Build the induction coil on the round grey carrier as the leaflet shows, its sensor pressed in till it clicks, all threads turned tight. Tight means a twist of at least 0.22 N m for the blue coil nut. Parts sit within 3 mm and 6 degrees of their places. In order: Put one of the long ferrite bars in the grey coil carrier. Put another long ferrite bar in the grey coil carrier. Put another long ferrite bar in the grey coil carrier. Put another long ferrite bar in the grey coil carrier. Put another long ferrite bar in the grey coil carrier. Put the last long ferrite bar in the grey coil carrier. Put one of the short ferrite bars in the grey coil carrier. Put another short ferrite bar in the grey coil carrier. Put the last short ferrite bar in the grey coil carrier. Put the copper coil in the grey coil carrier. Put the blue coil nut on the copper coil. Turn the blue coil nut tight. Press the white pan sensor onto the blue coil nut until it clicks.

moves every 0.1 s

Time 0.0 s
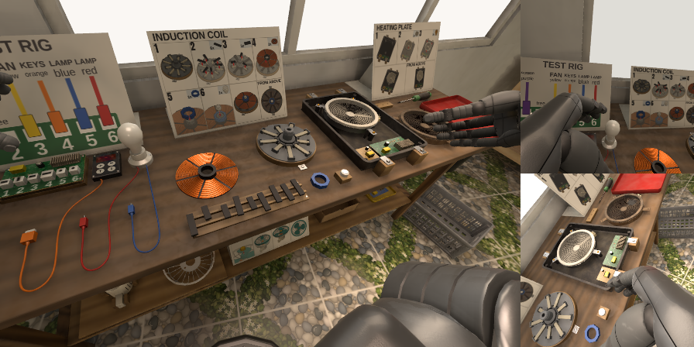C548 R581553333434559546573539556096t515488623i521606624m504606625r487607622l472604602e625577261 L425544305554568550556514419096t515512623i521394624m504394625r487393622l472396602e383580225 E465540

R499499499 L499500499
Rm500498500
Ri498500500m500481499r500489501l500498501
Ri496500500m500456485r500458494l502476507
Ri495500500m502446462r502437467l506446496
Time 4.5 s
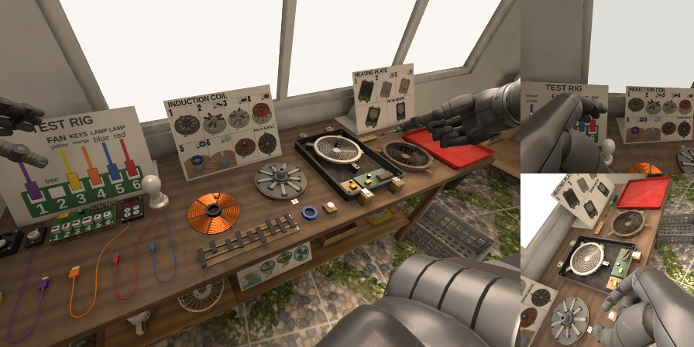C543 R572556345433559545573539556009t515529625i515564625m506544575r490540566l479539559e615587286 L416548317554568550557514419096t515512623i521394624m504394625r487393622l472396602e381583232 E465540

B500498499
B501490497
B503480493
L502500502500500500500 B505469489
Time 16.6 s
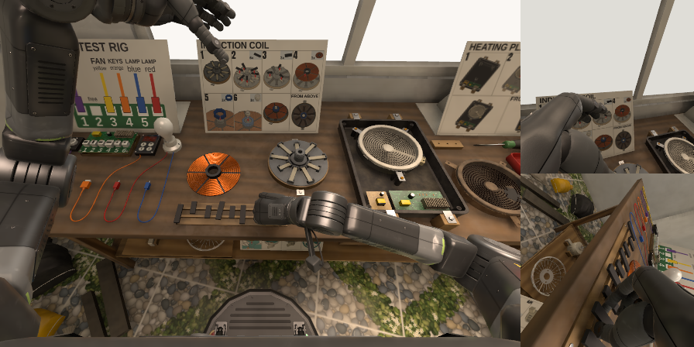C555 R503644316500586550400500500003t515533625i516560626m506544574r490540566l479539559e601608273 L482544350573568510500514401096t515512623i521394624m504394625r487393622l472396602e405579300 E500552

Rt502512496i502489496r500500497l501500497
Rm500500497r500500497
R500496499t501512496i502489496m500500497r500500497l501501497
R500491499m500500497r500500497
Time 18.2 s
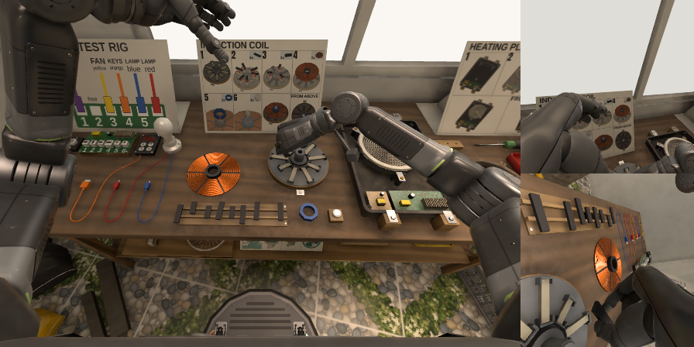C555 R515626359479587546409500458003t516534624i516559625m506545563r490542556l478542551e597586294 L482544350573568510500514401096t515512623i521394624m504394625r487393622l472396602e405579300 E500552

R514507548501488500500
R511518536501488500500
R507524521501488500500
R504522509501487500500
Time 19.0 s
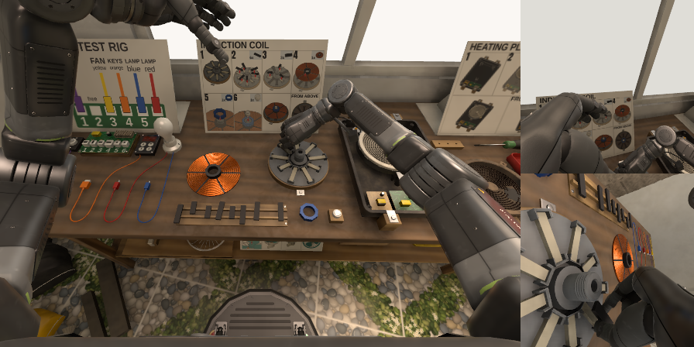C555 R519636375468586539423500436003t515534624i516559625m506545563r490543555l478542551e578586304 L482544349573568510500514401096t515512623i521394624m504394625r487393622l472396602e405578299 E500552

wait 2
R500499499
R500501498
R500506497
R500509497500499500500
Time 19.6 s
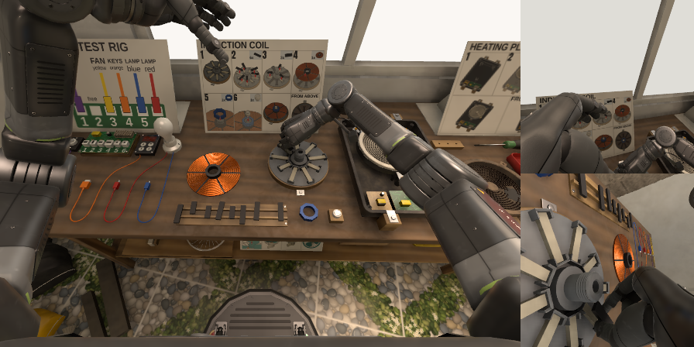C555 R519637375468586539423500436003t515534624i516559625m506545563r490543555l478542551e578586303 L482544349573568510500514401096t515512623i521394624m504394625r487393622l472396602e405579299 E500552

R500509498
R500506499t501506498i501494498
R500504499t500499500i500499500
Ri500501500
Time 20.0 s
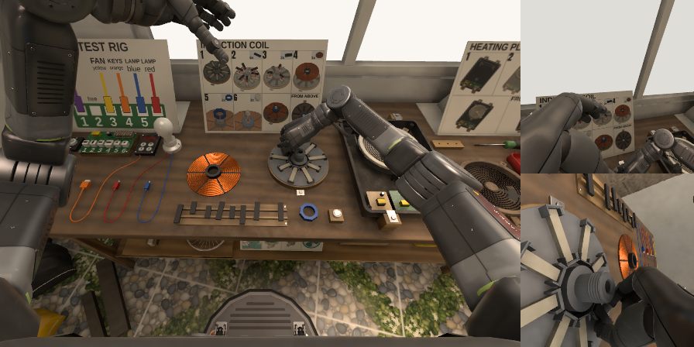C555 R519640374467586538424500435004t515534624i516560625m506545563r490543555l478542551e577587303 L482544349573568510500514401096t515512623i521394624m504394625r487393622l472396602e405579299 E500552

Rt500499500i500502500
Rt500499500i500502500
Rt500498500i500503500
Rt500492500i499508500m500499504r500498504l500499503
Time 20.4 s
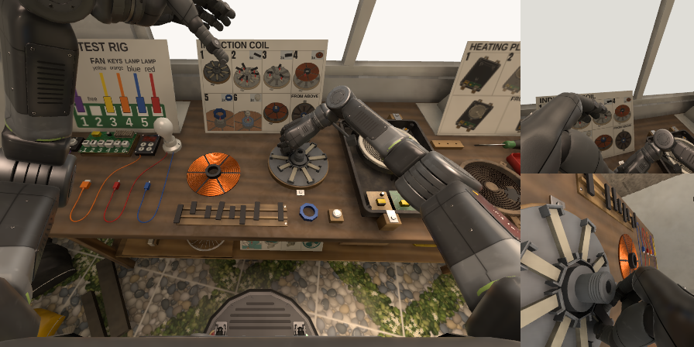C555 R519640375467586538424500435006t515532624i516562625m506545562r490543555l478542551e577587303 L482544350573568510500514401096t515512623i521394624m504394625r487393622l472396602e405579299 E500552

Rt500491500i499509500
Rt500492500i499508500m500499508r500498507l501498506
Rt500495500i499502500m500499507r500500504l501499503
R500495499i500498500m500500506r500500504l500500503
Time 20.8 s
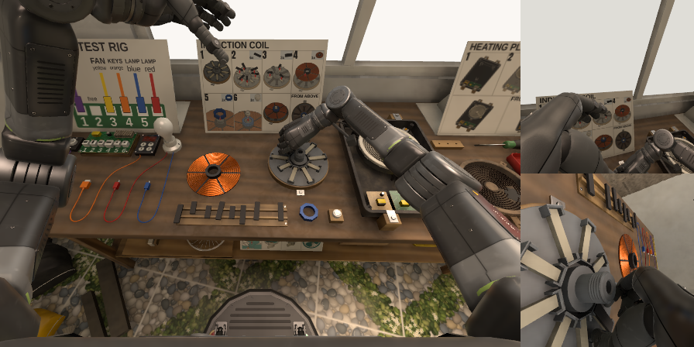C555 R519640374467586538424500435019t515523624i515571625m507543569r490541562l478540556e577587303 L482544350573568510500514401096t515512623i521394624m504394625r487393622l472396602e405579299 E500552

R500490499m500500502l500500502
R500481498500503500500t500501500m500500502r500500502
R497472496500507500500t500503500r500500502
R491467488500511500500t500505500i500496500r500499502l501499502e527494491
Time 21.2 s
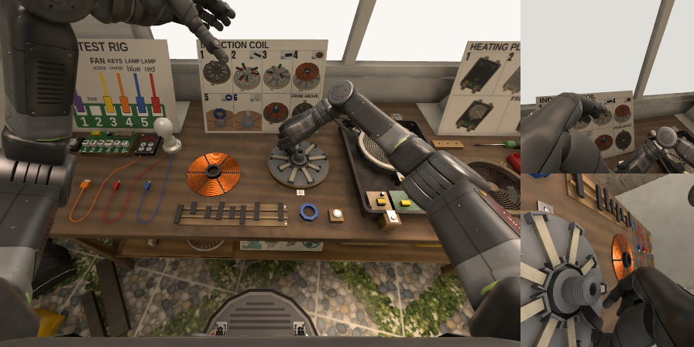C555 R518634374469587540421500439018t515523624i515569625m507543574r490541565l478540558e581586303 L482544349573568510500514401096t515512623i521394624m504394625r487393622l472396602e405579299 E500552

R479470475501513500500t500505500
R469479463500513500500t500504500i500496500
R462490455500513501500
R461497454500513501500t501506499i501494499m500501498r500500498l500500498
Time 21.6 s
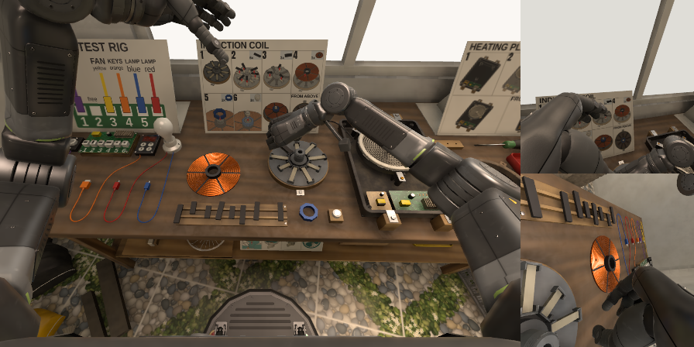C555 R510626364476586544412501452011t515528624i515565625m507543574r490540566l479539560e591586298 L482544349573568510500514401096t515512623i521394624m504394625r487393622l472396602e405579299 E500552

R460501453500513501500t500499500i500499500m500501500r501500500l501500500
R459501453500513501500t500503499i500496499r500500499l500500499
R460502453500513500500t499499501i499503501r500500501l500500501
R460502453500513500500
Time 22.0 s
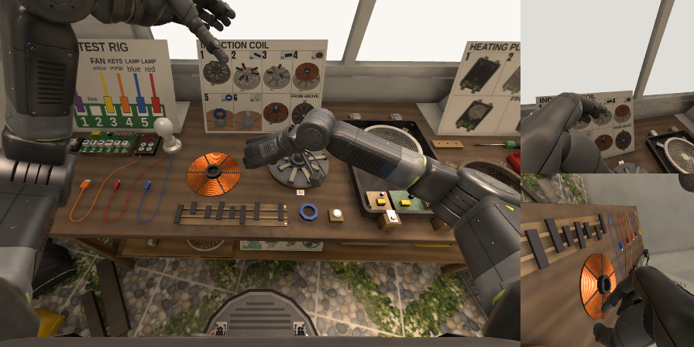C555 R493627344485586549405501470007t515531624i515561625m507544574r490540566l479539559e591590296 L482544350573568510500514401096t515512623i521394624m504394625r487393622l472396602e405579299 E500552

R460501454500513500500
R461502455500513501500i500501500
R460503455500513501500
R464507459500514501500
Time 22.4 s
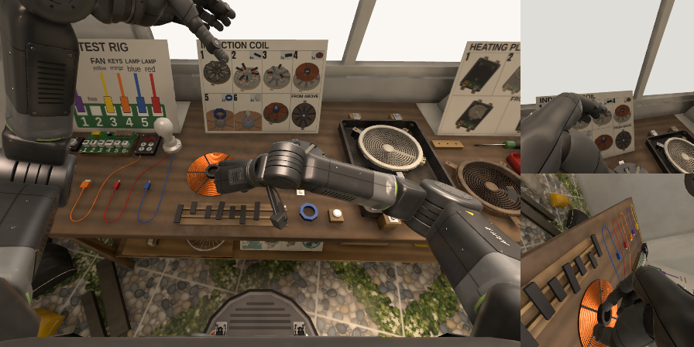C555 R478628326494586550401500487010t515529625i515564626m507544574r490540566l479539560e580599296 L482544350573568510500514401096t515512623i521394624m504394625r487393622l472396602e405579300 E500552

R471513467500514500500
R481519478500513500500
R490520488500513500500
R498515496501510500500
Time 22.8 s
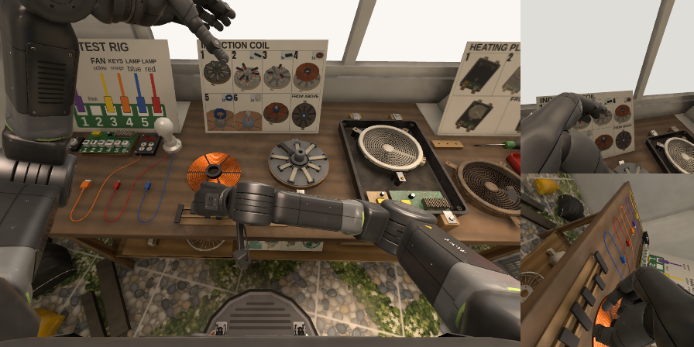C555 R470633317502586550400500504010t515529625i515564626m507544574r490540566l479539560e568610291 L482544350573568510500514401096t515512623i521394624m504394625r487393622l472396602e405579300 E500552

R501507499501506500500
hold
hold
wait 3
R502499499
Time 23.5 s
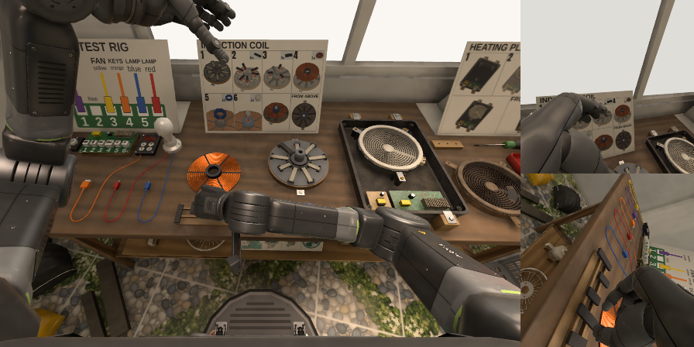C555 R469636316505586551401500511010t515529625i515564626m507544574r490540566l479539560e566611289 L482544350573568510500514401096t515512623i521394624m504394625r487393622l472396602e405579300 E500552

hold
hold
hold
R500508499
R500516500
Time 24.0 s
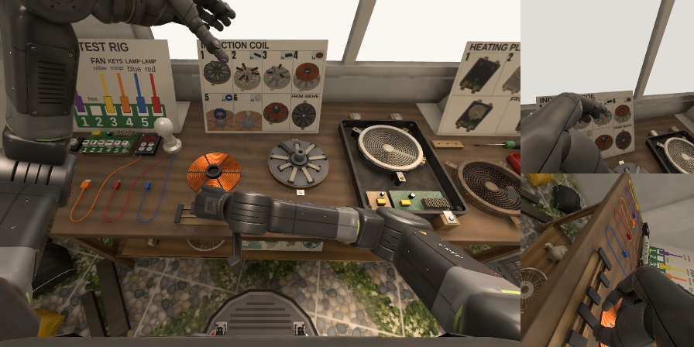C555 R469637316505586551401500511010t515529625i515564626m507544574r490540566l479539560e567612289 L482544350573568510500514401096t515512623i521394624m504394625r487393622l472396602e405579300 E500552

R500519500
R501514499t500505500i500497500
R501508499t500507500i500494500
R501503499t500507500
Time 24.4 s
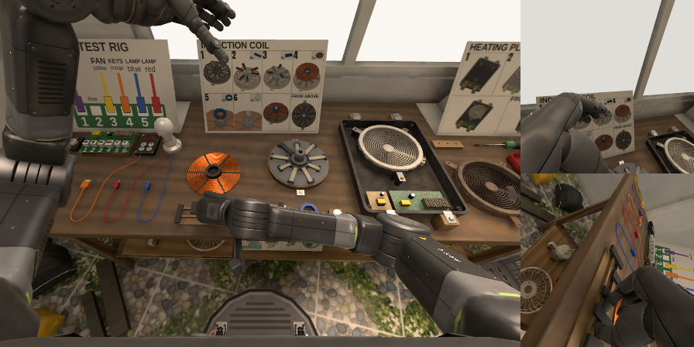C555 R469644316506586551401500511005t515533625i515562626m507544574r490540566l479539560e567614287 L482544350573568510500514401096t515512623i521394624m504394625r487393622l472396602e405579300 E500552

Rt500503499i500497499
Rt501506498i501495498r500500499l500500499
Rt502510497i502491497m500500497r500500497l501500498
Rt501507498i501493498l501500497
Rt501506498i501495498m500500497r500500497
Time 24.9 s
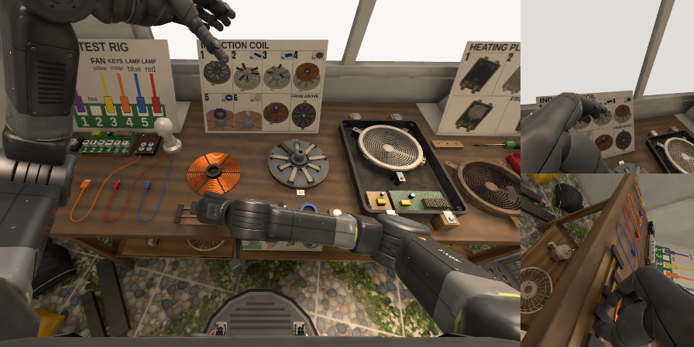C555 R469644317505586551401500511003t515534625i516560625m507544572r490540564l479539558e567614287 L482544350573568510500514401096t515512623i521394624m504394625r487393622l472396602e405579300 E500552

R501496499m500500497r500500497l500500498
R501491499m500500497l500501498
R501481500500503500500m500500497r500501498
R501472501500509500500
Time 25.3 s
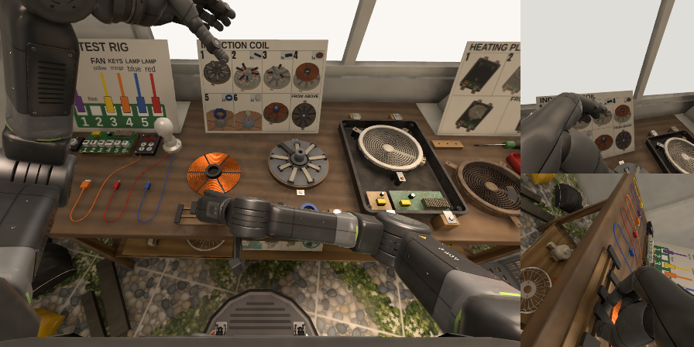C555 R469642317506586551401500511003t515535624i516561625m507544569r490540561l479540555e567613288 L482544350573568510500514401096t515512623i521394624m504394625r487393622l472396602e405579300 E500552

R504467505500514500500
R508469510500518500500i500494499r500501499l500501499
R513475517500520500500m500500499
R518482522500522500500t501506498i501493498r500501499
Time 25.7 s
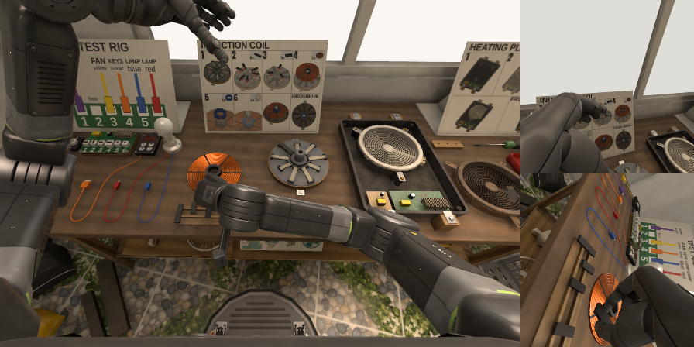C555 R473629321517586548406500534003t515535624i515561626m507544567r490541560l479541554e561612290 L482544350573568510500514401096t515512623i521394624m504394625r487393622l472396602e405579300 E500552

R521489525500521500500t501505499i501494499r500501499l500500499e495495505
R523494526500521500500
R522497526501521500500
R522498527501521499500i501494498
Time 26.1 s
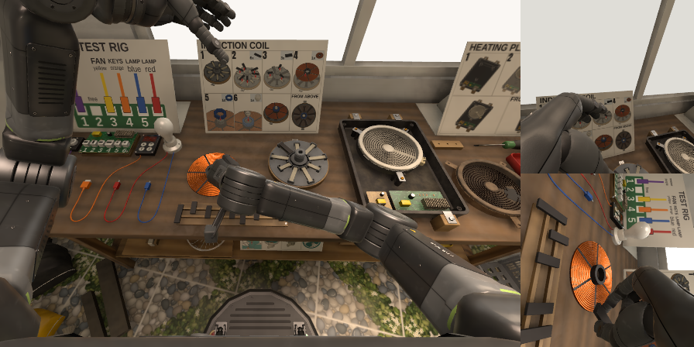C555 R480627330528587541418500557003t515534625i516560626m507544566r490542559l478541553e560611291 L482544350573568510500514401096t515512623i521394624m504394625r487393622l472396602e405579300 E500552

R522497527500521499500t501507498i501493498
R523497527500521500500t501506498i501495498
R523497527501521500500l501500501
R523498527501521500500
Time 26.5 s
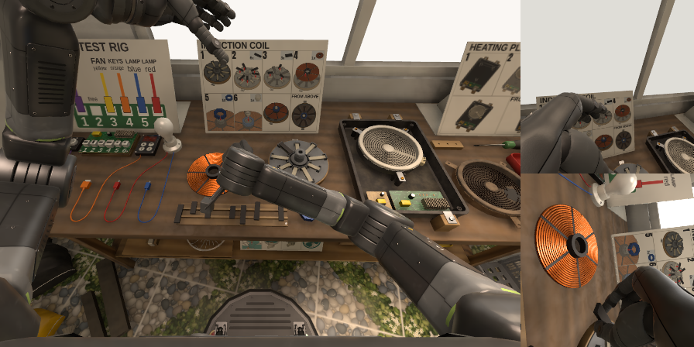C555 R490626342541586530440500580003t515534624i516560626m507544566r490542559l479541553e558610292 L482544350573568510500514401096t515512623i521394624m504394625r487393622l472396602e405579300 E500552

R523497527500521500500i500494498
R523497527500521500500t500505499
R523497527500521500500
R523498528501521499500
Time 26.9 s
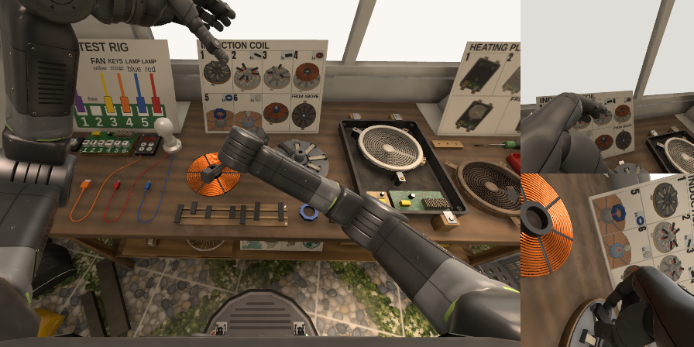C555 R499626353547586517466500594003t515534625i516560625m507544566r490542559l479541554e554608294 L482544350573568510500514401096t515512623i521394624m504394625r487393622l472396602e405579299 E500552

R523499528501521500500e492488510
R523502527501520500500t501507498
R521508524500520500500t501506498i501495499l500500499
R517518519500520500500t501507498i501494499
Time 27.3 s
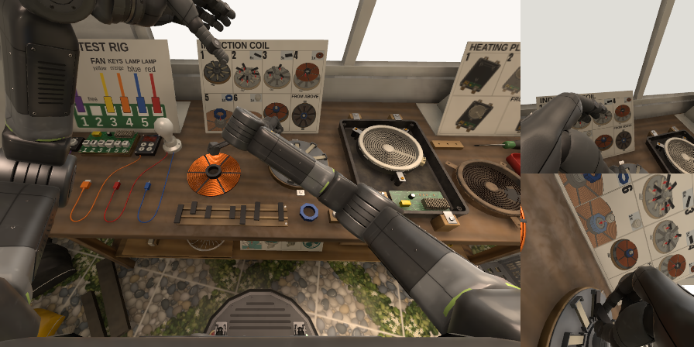C555 R508627363550586503494500600003t515534624i516560625m507544566r490542559l479541554e551603297 L482544350573568510500514401096t515512623i521394624m504394625r487393622l472396602e405579299 E500552

R511522513500519500500t500507498i501493498e486492505
R506521506501516500500t500508498i501491497m500500499r499500499e489490506
R503513502501511499500t501509498i502490497m500500498r499500498l500501499e493490506
R501506499501505500500t501508498i501492498m500500497r500501498
